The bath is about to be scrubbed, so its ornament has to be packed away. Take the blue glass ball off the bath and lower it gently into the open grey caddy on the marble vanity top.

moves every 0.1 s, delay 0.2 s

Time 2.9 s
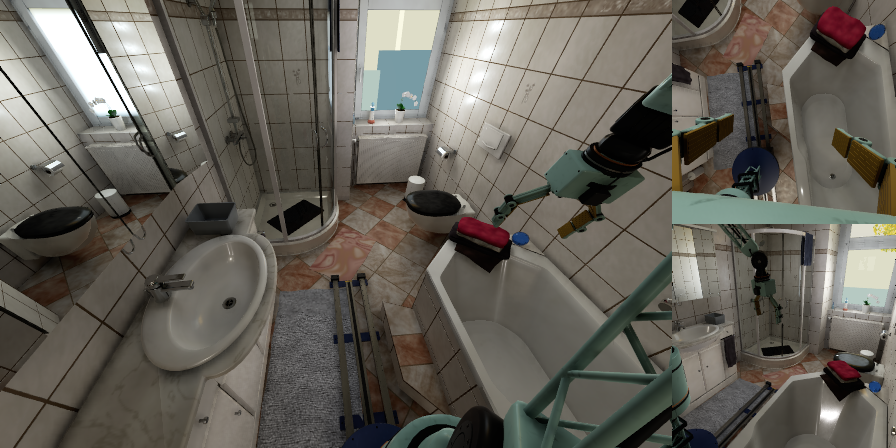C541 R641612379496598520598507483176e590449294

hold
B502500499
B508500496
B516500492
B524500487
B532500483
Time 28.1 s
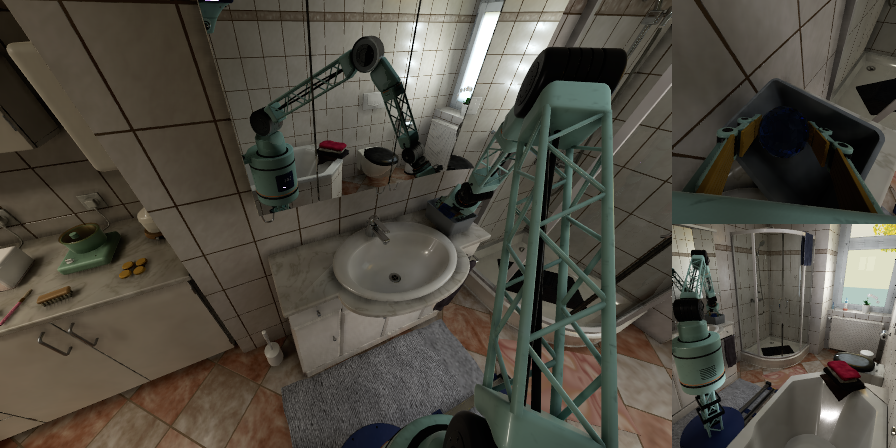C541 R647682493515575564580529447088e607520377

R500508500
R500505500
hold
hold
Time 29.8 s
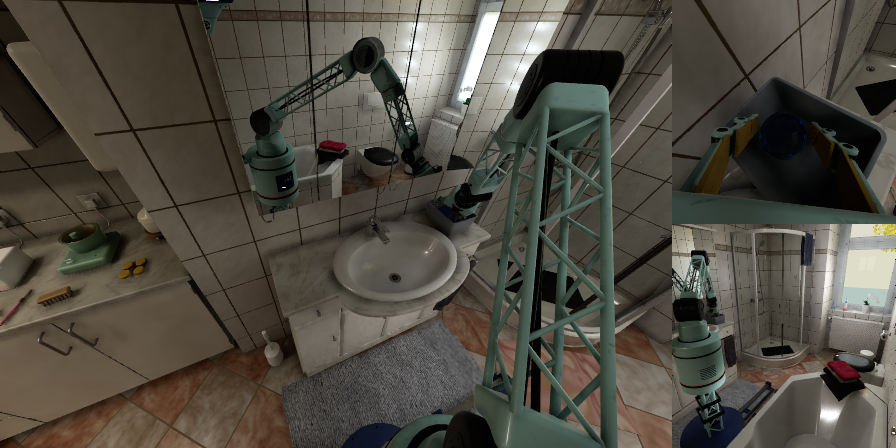C541 R646679493516575564580529447099e606517376

R497461478
R496470466
R495483456500500501500
R495493453
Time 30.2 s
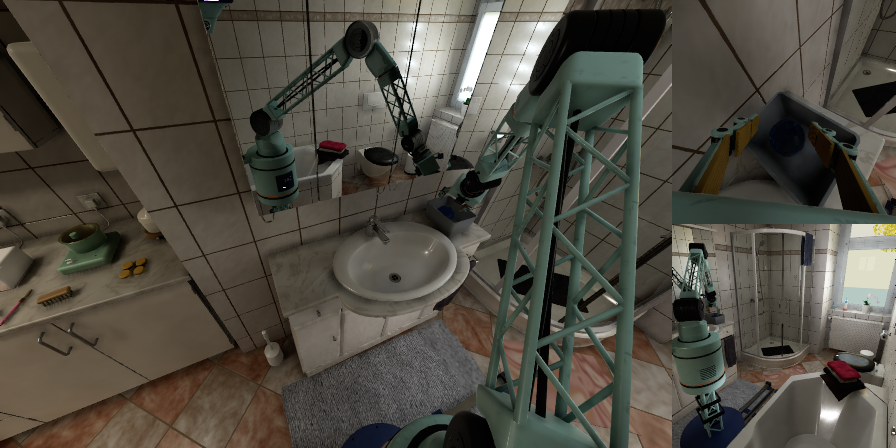C541 R646662486516575564580528447108e604502366

R495496454
R496496460
R497498468
R498500480498500500500
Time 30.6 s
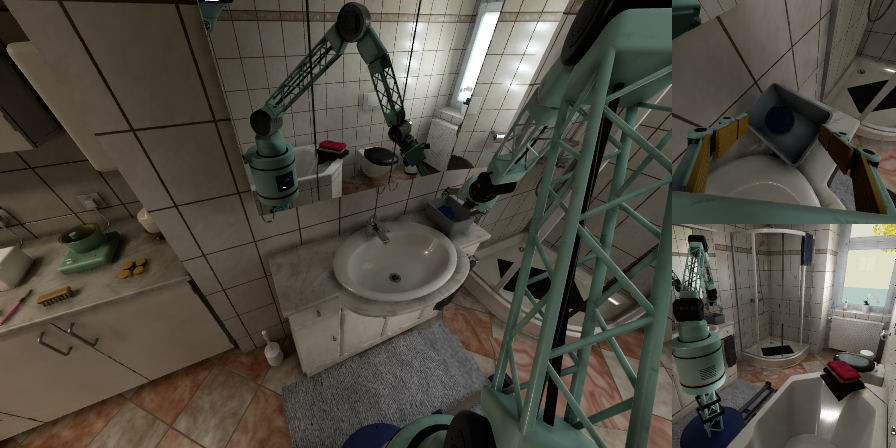C541 R644658469516574565580529447135e604494359

R499501491
hold
hold
hold
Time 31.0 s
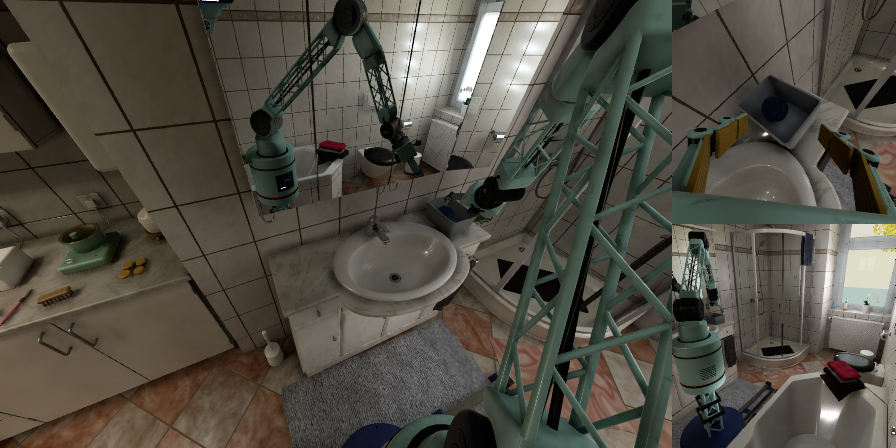C541 R644657460516575564580528447135e605490355

hold
hold
hold
hold
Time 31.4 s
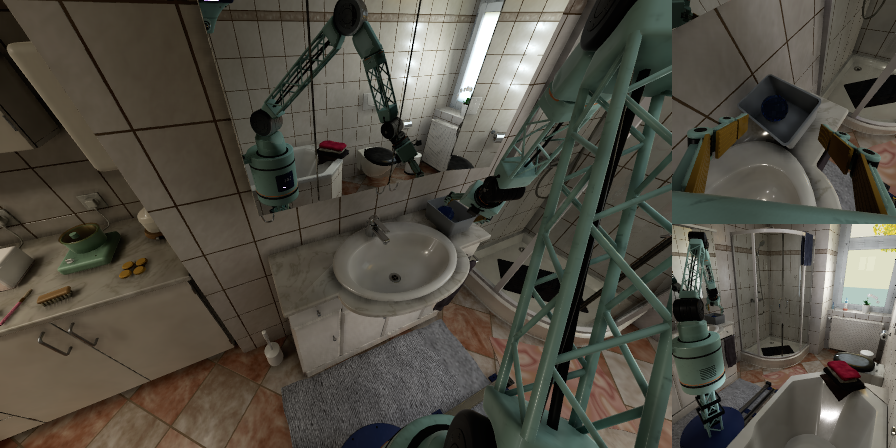C541 R644657460516575564580528447135e605490355

hold
hold
hold
hold
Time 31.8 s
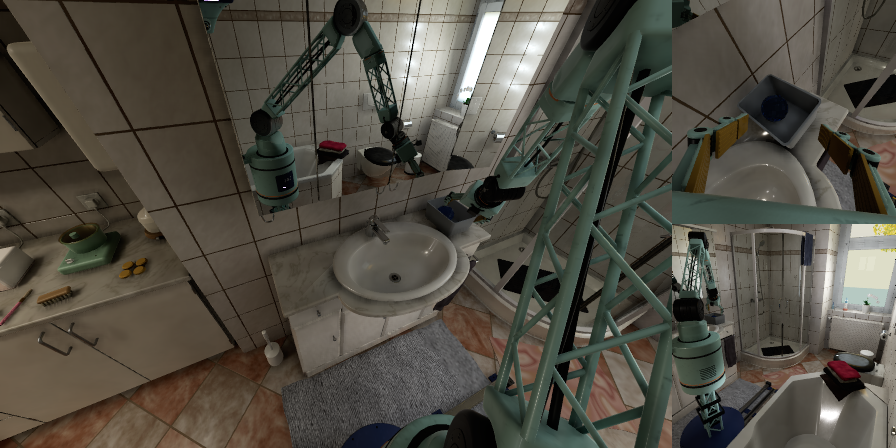C541 R644657460516575564580528447135e605490355

hold
hold
hold
hold
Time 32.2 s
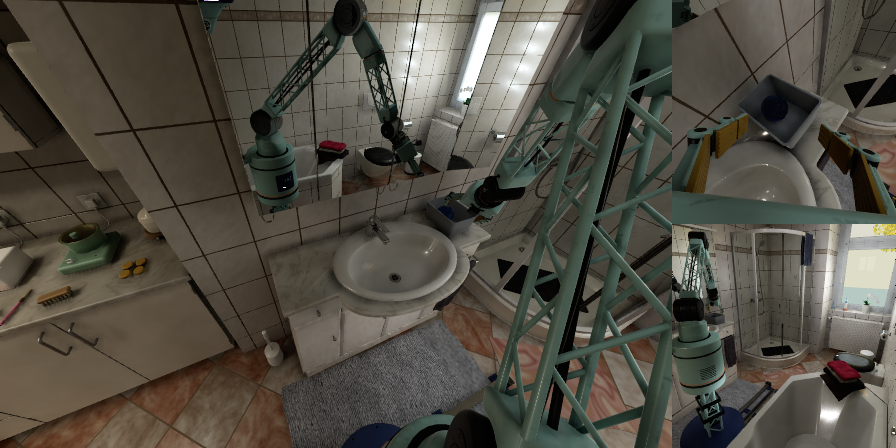C541 R644657460516575564580528447135e605490355

done
